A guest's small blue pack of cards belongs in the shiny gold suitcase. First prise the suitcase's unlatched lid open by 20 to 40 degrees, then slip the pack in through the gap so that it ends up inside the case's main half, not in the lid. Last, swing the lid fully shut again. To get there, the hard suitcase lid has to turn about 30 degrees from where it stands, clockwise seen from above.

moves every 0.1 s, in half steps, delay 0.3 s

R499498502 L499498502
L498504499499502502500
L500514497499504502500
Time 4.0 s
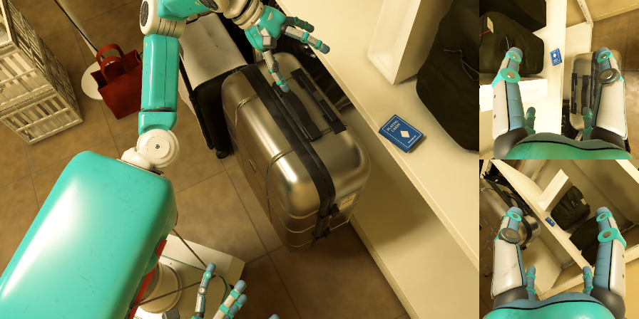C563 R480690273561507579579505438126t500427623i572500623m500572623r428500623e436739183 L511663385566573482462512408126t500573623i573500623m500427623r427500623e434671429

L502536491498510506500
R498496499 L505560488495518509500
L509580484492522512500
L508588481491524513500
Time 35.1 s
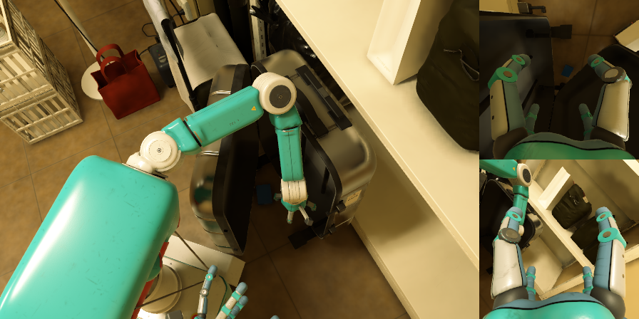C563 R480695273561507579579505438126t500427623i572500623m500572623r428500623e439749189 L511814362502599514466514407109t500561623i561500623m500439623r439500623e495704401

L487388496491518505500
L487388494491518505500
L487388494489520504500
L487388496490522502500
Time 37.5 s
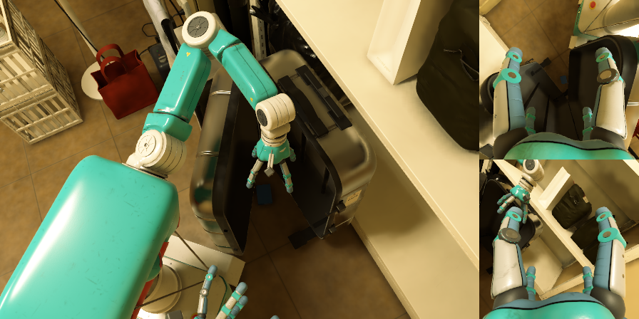C563 R480695273561507579579505438126t500427623i572500623m500572623r428500623e439749188 L492741358490596472419476446126t500572624i573500623m500427623r427500623e453691431

L449480504473524509500
L449484504473524509500
L452488503474524507500
L452492503474524507500e470530507
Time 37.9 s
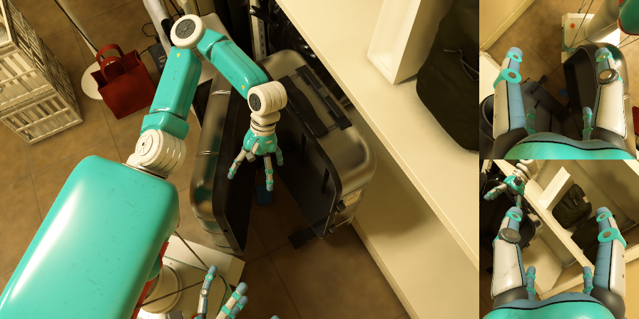C563 R480695273561507579579505438126t500427623i572500623m500572623r428500623e439749189 L482736358478588457413462468126t500572624i573500623m500427623r427500623e444697434

L450494502472524507500e468534507
L448496501471524508500e465532507
L447500503473524509500
L449502504474522507500
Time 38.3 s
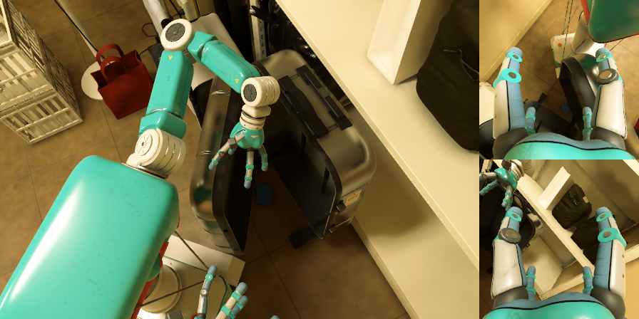C563 R480695273561507579579505438126t500427623i572500623m500572623r428500623e439749189 L471734358465576446412454492126t500572624i573500623m500427623r427500623e437703436

L457506501478518505500
L466512501482516505500e482498500
L477518502489510504500e487488500
L488520501495506502500
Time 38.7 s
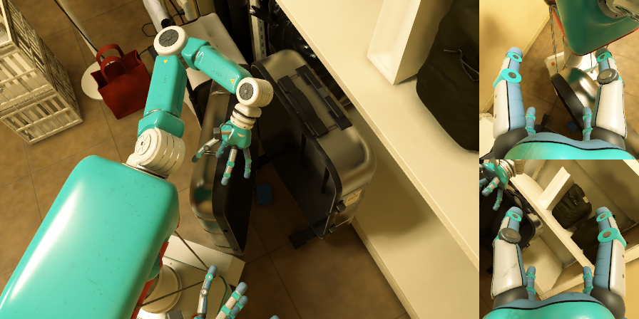C563 R480695273561507579579505438126t500427623i572500623m500572623r428500623e439749189 L460734358451562438415450517126t500572624i573500623m500427623r427500623e430709437

L496520500
L500518500e499488502
L497512501e501484498
L498508499e497486501
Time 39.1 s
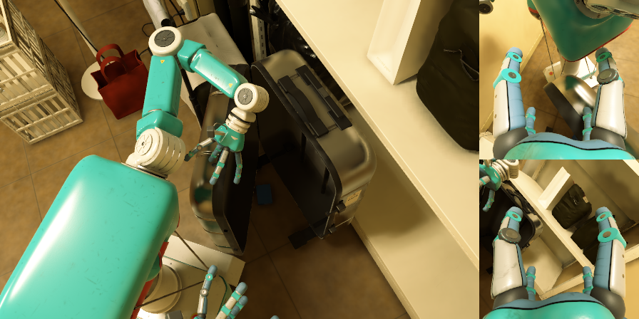C563 R480695273561507579579505438126t500427623i572500623m500572623r428500623e439749188 L456738358446556438418450527126t500572624i573500623m500427623r427500623e428707437

L499508497r497500499
L499506497r495500499
Lr495500498
Lr493500498
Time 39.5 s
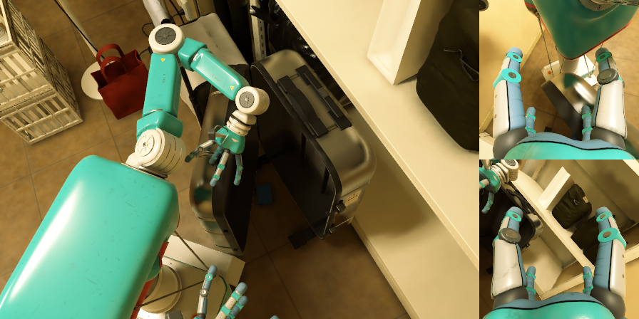C563 R480695273561507579579505438126t500427623i572500623m500572623r428500623e439749189 L456740359445557439418449526126t500572624i573500623m500427623r431500624e429704436

Lr493500497
L507506495495498497500r492500496
L517508493495498496500r491500496
L532508489498500495500r490500496
L543508485502500492500r489500495
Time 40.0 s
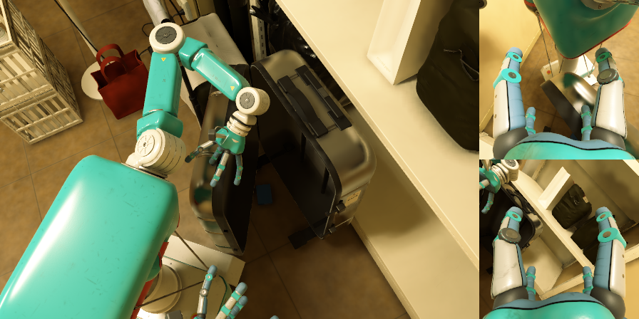C563 R480695273561507579579505438126t500427623i572500623m500572623r428500623e439749189 L456740359445558440418449525126t500572624i573500623m500427623r431500625e430703436

L554508484503500490500r487500494
L561508485503500490500r485500494
L564508487503500490500r484500493
L563508490503500490500r483500493
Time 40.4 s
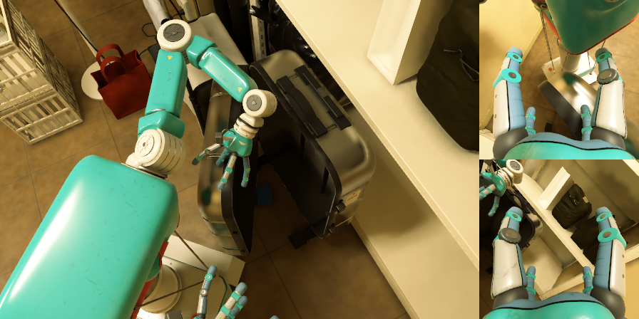C563 R480695273561507579579505438126t500427623i572500623m500572623r428500623e439749188 L463741356447562442417450524126t500572624i573500623m500427623r434500625e440699435

L565510494503500490500r483500492
L567510495503500488500r482500492
L568510498505500489500r481500491
L564512500504500491500
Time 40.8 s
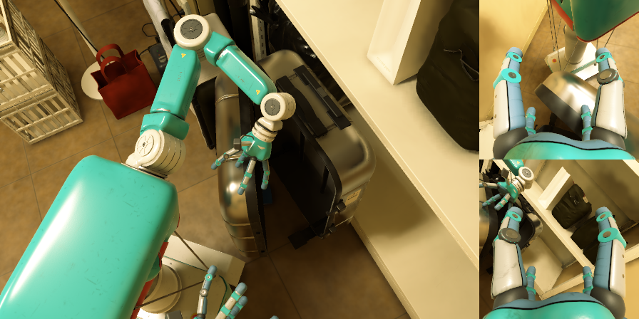C563 R480695273561507579579505438126t500427623i572500623m500572623r428500623e439749188 L477741354450568446414453521126t500572624i573500623m500427623r432500625e453693431

L564512505503500490500r482500491
L564512509503500490500r482500491
L562512510504500491500r482500491
L555512511504500493500
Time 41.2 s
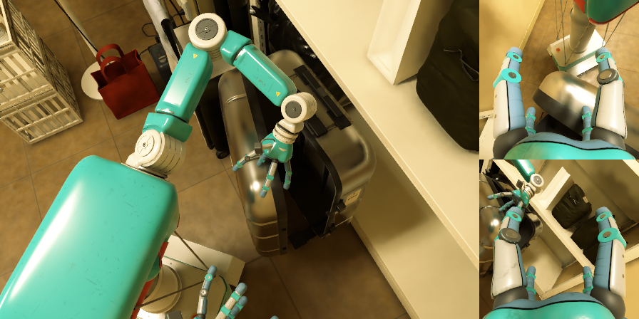C563 R479695273561507579579505438126t500427623i572500623m500572623r428500623e439749188 L491742353454574451411458519126t500572624i573500623m500427623r429500624e463688426

L549512513503500495500r483500491
L548514517501500494500
L541512516501500494500e517490484
L531512513500500496500
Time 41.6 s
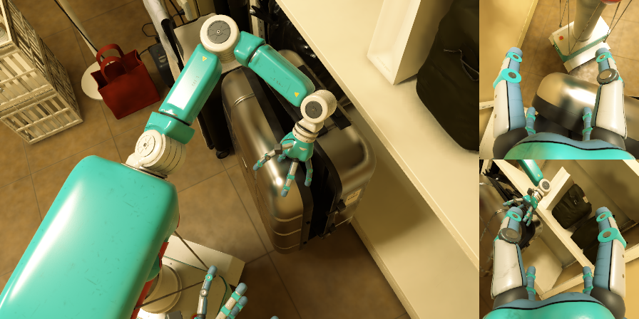C563 R480695273561507579579505438126t500427623i572500623m500572623r428500623e439749189 L504742355458579455409462517126t500572624i573500623m500427623r426500623e470686421

L527512513499500497500r486500492
L524512514499498497500r489500493
L520510514r490500494
L518510513e506512501
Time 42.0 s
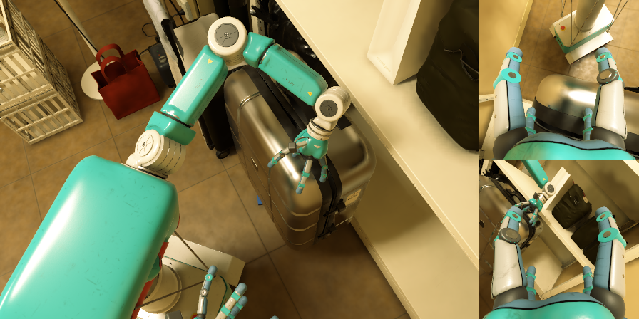C563 R480695273561507579579505438126t500427623i572500623m500572623r428500623e439749189 L513743357461582459408465516126t500572624i573500623m500427623r423500622e474684417

L511510510r492500496
L506510510r493500497
L504508506r494500497
Lr494500497
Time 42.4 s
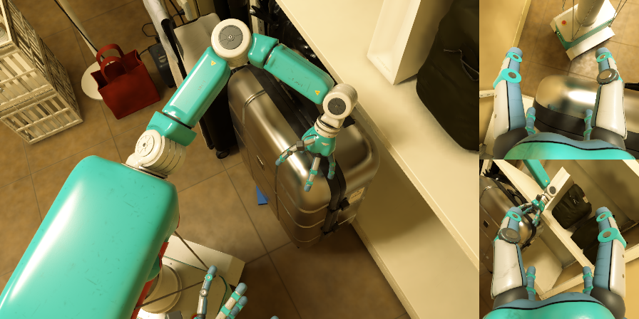C563 R480695273561507579579505438126t500427623i572500623m500572623r428500623e439749188 L517743359463583460407466515126t500572624i573500623m500427623r422500621e476685416

L503504504r494500496
L501498503r495500497
L499490502r496500497
L495480497496502498500r498500498
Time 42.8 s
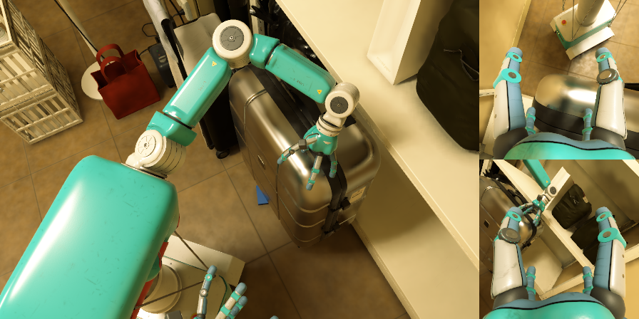C563 R479695273561507579579505438126t500427623i572500623m500572623r428500623e439749189 L518743360462583460407465515126t500572624i573500623m500427623r424500622e476685416

L483464480501502494500r504500502
L470452465506500492500r506500503
L456448449511500487500r506500503
L448450439514502485500
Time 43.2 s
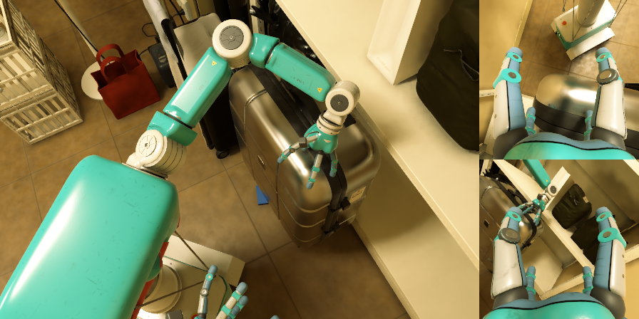C563 R480695273561507579579505438126t500427623i572500623m500572623r428500623e439749189 L517741359463583459407466516126t500572624i573500623m500427623r421500620e475684417

L457462450511502487500
L474478472506500492500
L489490490
hold
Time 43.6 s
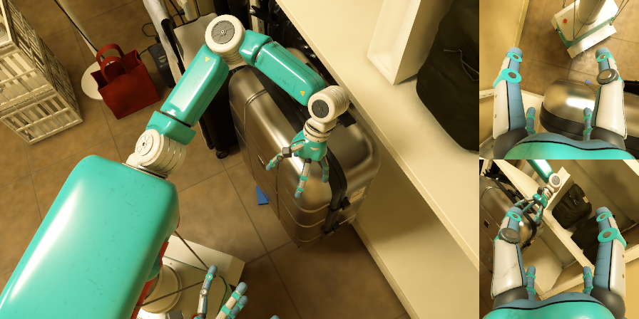C563 R480695273561507579579505438126t500427623i572500623m500572623r428500623e439749189 L508731348471590467404474514126t500572624i573500623m500427623r426500623e473681417

L498498499
hold
hold
hold
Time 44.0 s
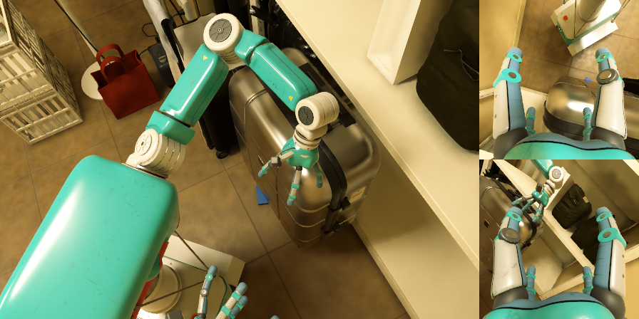C563 R480695273561507579579505438126t500427623i572500623m500572623r428500623e439749189 L507729346473591468404476513126t500572624i573500623m500427623r427500623e473681417

hold
L497500501
L494502499504502502500
L490506497508504502500
L489512495510506503500
L486516493510508503500e517506488
L483520494512508503500e521512488
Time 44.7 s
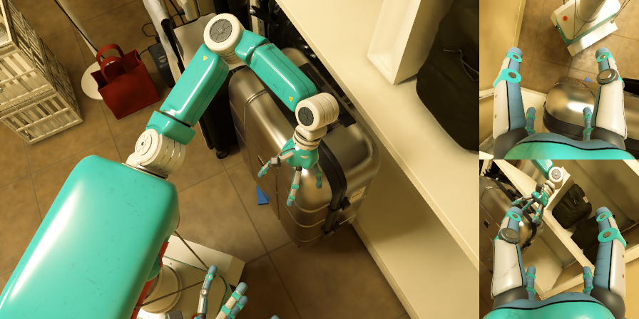C563 R480695273561507579579505438126t500427623i572500623m500572623r428500623e439749189 L506730346472591470404475514126t500572624i573500623m500427623r427500623e474680416

L479522492513510504500e525514485
L476524490515512505500e528518485
L476528490516512503500e528520483
L473532491516512503500e528524485
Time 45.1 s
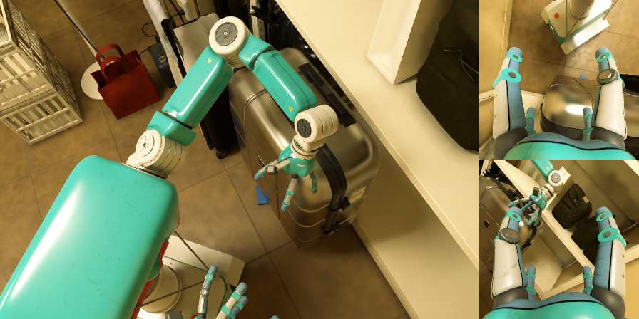C563 R480695273561507579579505438126t500427623i572500623m500572623r428500623e439749189 L503734344468593479406471517126t500572624i573500623m500427623r427500623e478682413

L470532492515514505500e530532484
L470534492513512506500e529540485
L470534492511512505500e527546491
L468532493510512503500e526550488
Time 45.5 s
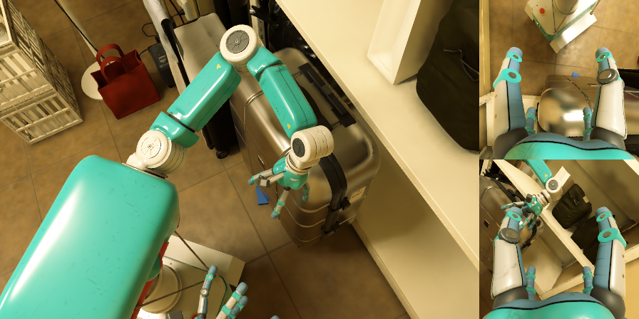C563 R480695273561507579579505438126t500427623i572500623m500572623r428500623e439749189 L497741343464593494408466522126t500572624i573500623m500427623r427500623e484688409

Re498502499 L470532494508510502500e521556493
Re498504499 L470530497505508503500e515562496
L471528499e510562498
L473526500501504503500e505562503
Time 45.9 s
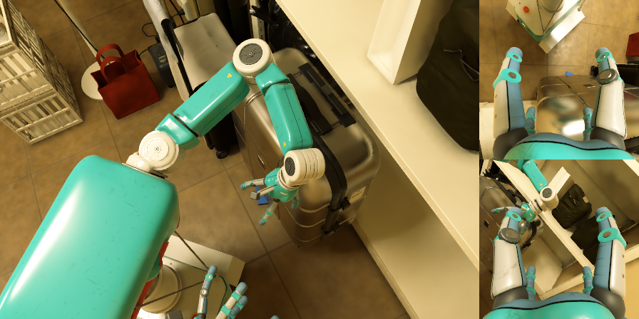C563 R480695273561507579579505438126t500427623i572500623m500572623r428500623e439749189 L491749341461592505412461527126t500572624i573500623m500427623r427500623e490698407

L475524501e503560499
L477520502500500500500e498556504
L480518504498496499500e494554504
L485516504497496501500e491550509
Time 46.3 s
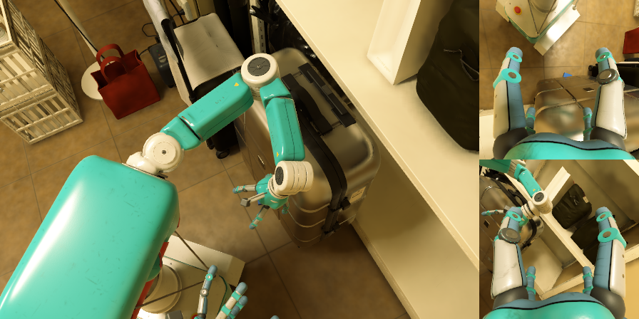C563 R480695273561507579579505438126t500427623i572500623m500572623r428500623e439749189 L485755341460591508414459530126t500572624i573500623m500427623r427500623e491712407

L485512504497496501500e490542506
L487510505498496499500e490534506
L491506505498496499500e490528506
L493504505e492524503
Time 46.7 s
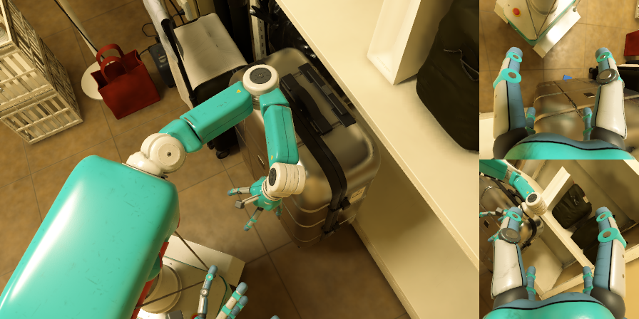C563 R480695273561507579579505438126t500427623i572500623m500572623r428500623e439749189 L481760342459591506413459528126t500572624i573500623m500427623r427500623e489722409

L494502504500498500500
hold
hold
L500500500
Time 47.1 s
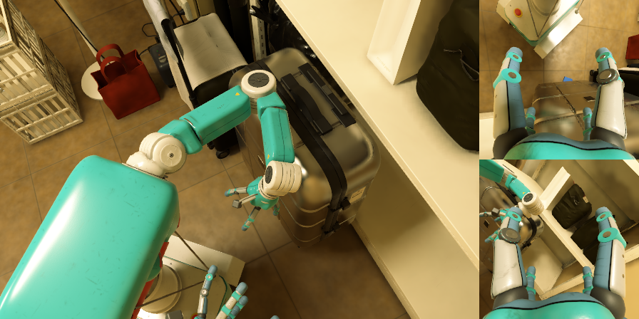C563 R480695273561507579579505438126t500427623i572500623m500572623r428500623e439749189 L480761343460591505412460526126t500572624i573500623m500427623r427500623e488727410

L497508501498498499500
L494522504496496498500e488496516
L488546507493494496500e474500530
L481568511487490494500
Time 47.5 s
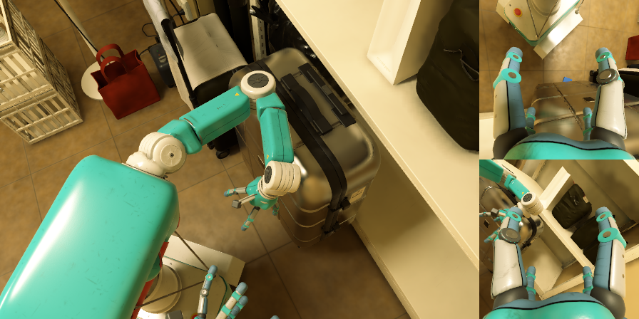C563 R480695273561507579579505438126t500427623i572500623m500572623r428500623e439749189 L479763343460591504412460526126t500572624i573500623m500427623r427500623e487727410

L475582515486486493500
L472588515484486492500
L467594517483486489500
L463598522484484488500
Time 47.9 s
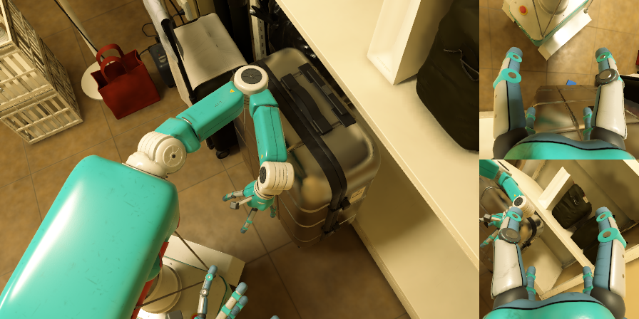C563 R480695273561507579579505438126t500427623i572500623m500572623r428500623e439749189 L476776345463593494409465522126t500572624i573500623m500427623r427500623e479728418

L462594524482484487500
L462590524483484485500
L460590527485482486500
L459592533486482487500
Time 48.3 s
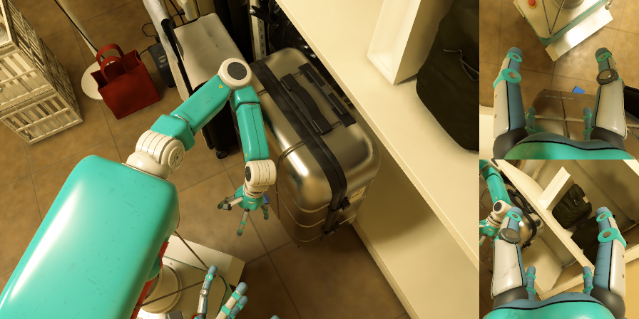C563 R480695273561507579579505438126t500427623i572500623m500572623r428500623e439749189 L469798348472594479404475516126t500572624i573500623m500427623r427500623e465731428

L465588539494484490500
L473584542499484493500
L482586547504484495500
L483590552510484498500
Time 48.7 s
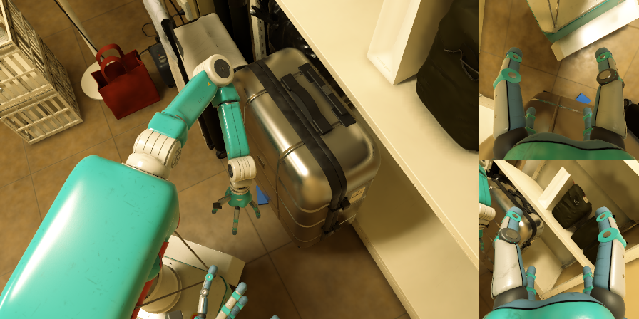C563 R480695273561507579579505438126t500427623i572500623m500572623r428500623e439749189 L461818355484593468401485506126t500572624i573500623m500427623r427500623e451734434

L485588553511484501500
L486586551511484501500
L486588551512484499500
L485590553512484499500
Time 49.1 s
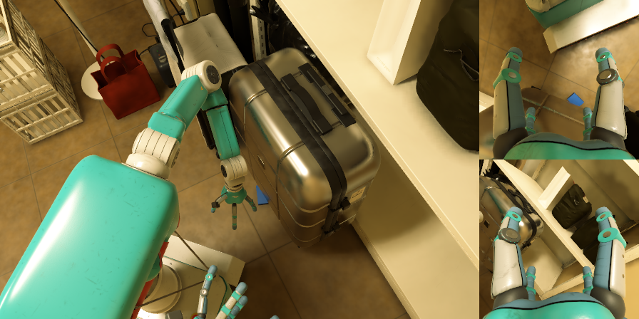C563 R480695273561507579579505438126t500427623i572500623m500572623r428500623e439749189 L457837366489595471401486493126t500572624i573500623m500427623r427500623e442741434

L486586551511484501500
L487582549511486501500
L489576546509486500500
L489566541509488500500
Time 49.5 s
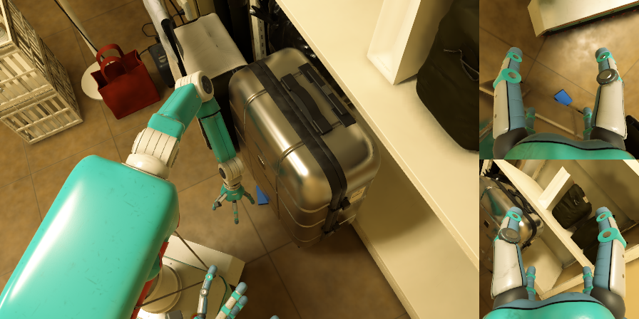C563 R480695273561507579579505438126t500427623i572500623m500572623r428500623e439749189 L454857377492597477403487481126t500572624i573500623m500427623r427500623e436751431

L492546530507490499500
L497526516
L496510507
hold
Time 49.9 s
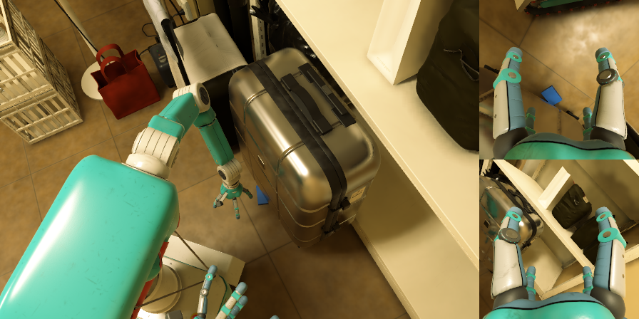C563 R480695273561507579579505438126t500427623i572500623m500572623r428500623e439749189 L452871386493598483405489471126t500572624i573500623m500427623r427500623e433758428

hold
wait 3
L503498499
hold
hold
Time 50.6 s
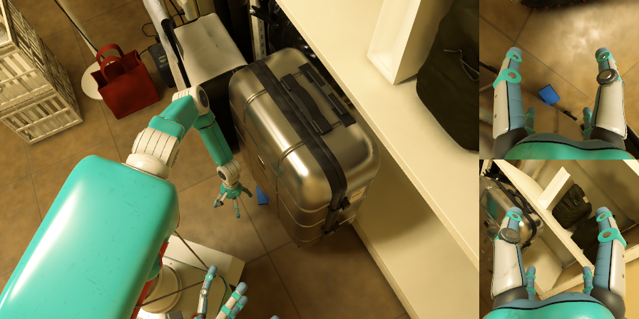C563 R480695273561507579579505438126t500427623i572500623m500572623r428500623e439749189 L452873387494598483405489471126t500572624i573500623m500427623r427500623e432759427

hold
R500502500 L497502501
R500516500e505522504 L496514500e509512500
R501532498e513542506 L496528500501500503500e517526502
R503546499501500503500e514554507 L497542501e518538500
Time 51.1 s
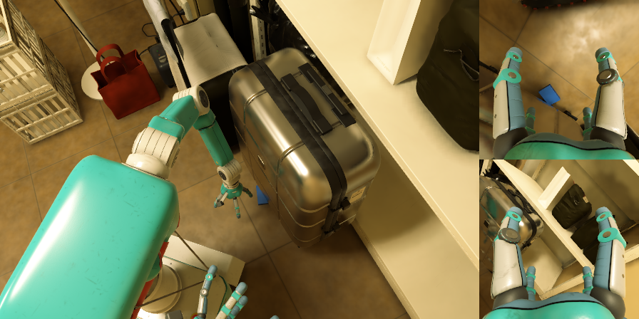C563 R480696273561507579579505438126t500427623i572500623m500572623r428500623e439749189 L452873387494598483405489471126t500572624i573500623m500427623r427500623e432759427

R502552501e510560507 L499550502e516546494
R499548502e508558506 L498550504e513544495
R500542500e513548504 L500542500e511540496
R497536501e516544503 L499538502e509538500
